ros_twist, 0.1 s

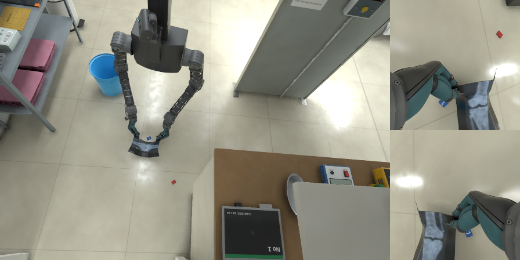R 402 -91 119, 59 66 -47, 0 -58 -81, 0, tips 15 40 124, 21 50 126, 4 49 125, -12 47 122. L 395 87 118, 59 -65 -47, 1 -58 81, 0, tips 15 -40 124, 22 -50 125, 3 -51 125, -13 -46 121. Base. Camera 1106 244 1910, -43 6 -90, -16 98 15

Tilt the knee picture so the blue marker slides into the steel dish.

right_twist: {linear: {x: 0.000, y: 0.000, z: 0.000}, angular: {x: 0.00, y: 0.00, z: 0.00}}
right_gripper: {position: 0.000}
right_thumb: {thumb_x: 0.000, thumb_y: 0.000, thumb_z: 0.000}
right_index: {index_x: 0.000, index_y: 0.000, index_z: 0.000}
right_middle: {middle_x: 0.000, middle_y: 0.000, middle_z: 0.000}
right_ring: {ring_x: 0.000, ring_y: 0.000, ring_z: 0.000}
left_twist: {linear: {x: 0.000, y: 0.000, z: 0.000}, angular: {x: 0.00, y: 0.00, z: 0.00}}
left_gripper: {position: 0.000}
left_thumb: {thumb_x: 0.000, thumb_y: 0.000, thumb_z: 0.000}
left_index: {index_x: 0.000, index_y: 0.000, index_z: 0.000}
left_middle: {middle_x: 0.000, middle_y: 0.000, middle_z: 0.000}
left_ring: {ring_x: 0.000, ring_y: 0.000, ring_z: 0.000}
cmd_vel: {linear: {x: 0.000, y: 0.000}, angular: {z: 0.00}}
